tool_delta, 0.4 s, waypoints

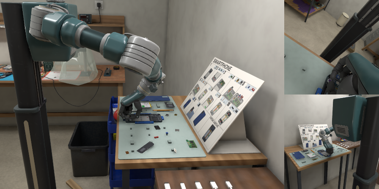R -45 444 911, -1 100 -6, -100 -2 -8, 0, tips 18 36 106, 19 55 108, 6 44 64, -10 41 58, -22 41 52. Base. Camera 1306, 1 33 94, 100 -2 0

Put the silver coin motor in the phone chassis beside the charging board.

R497502505500500500500t500504498i501497498m500500501r500500500l500500500 B500500500
